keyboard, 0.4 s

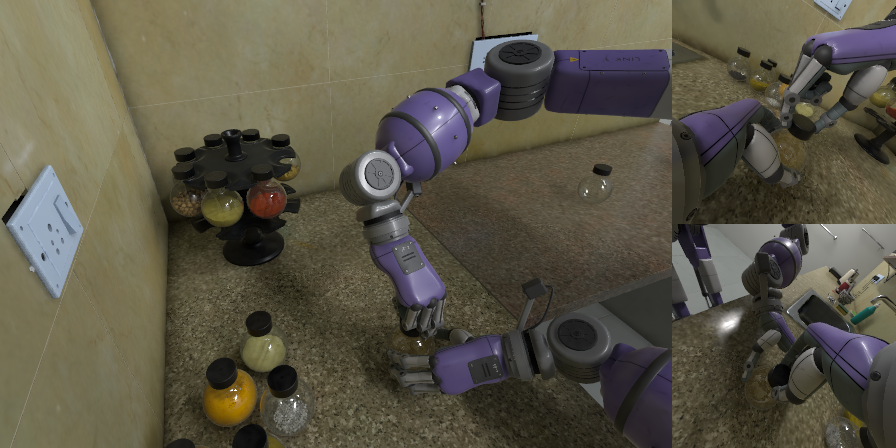R 101 437 377, 0 100 1, 50 1 -87, 20, tips 13 20 124, 16 67 125, 6 43 67, -10 41 59. L 102 492 379, -53 50 69, 79 0 61, 63, tips 15 -9 124, 21 -86 125, 4 -87 125, -12 -82 121. Camera 534, -2 56 83, 100 4 0

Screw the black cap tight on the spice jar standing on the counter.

R> a1 e32 x15 thumb 3 0 0 middle 0 0 -2 ring 0 0 -2 L> x15
